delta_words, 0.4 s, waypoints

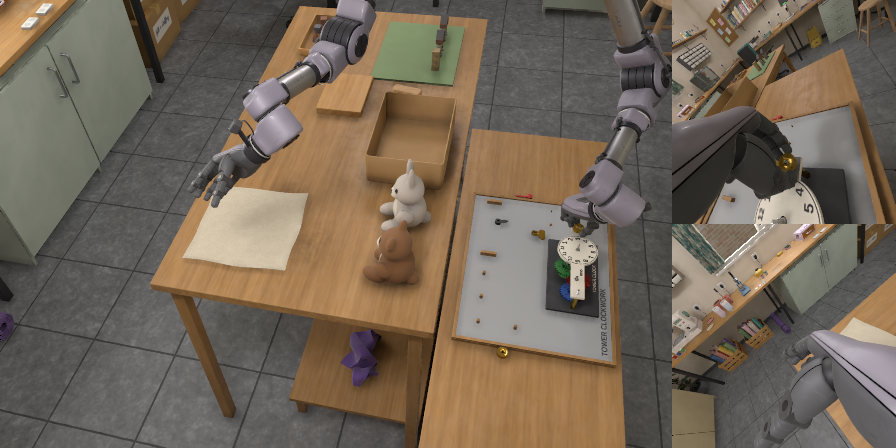R -338 951 956, -55 49 -68, -54 40 74, 96, tips 15 -12 123, 26 105 124, 5 106 125, -16 106 122, -40 102 103. L 521 1215 1053, -1 100 3, 30 3 -95, 22, tips 14 -29 124, 22 -65 125, 5 -65 125, -12 -43 56, -28 -41 51. Base. Camera 1305, -5 74 67, 100 6 0

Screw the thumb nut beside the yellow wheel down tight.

R right 0t500500500 L up 1 away 2 ccw 48 open 7t500503500i500496500m500497500r500500500l500500500 B500500500
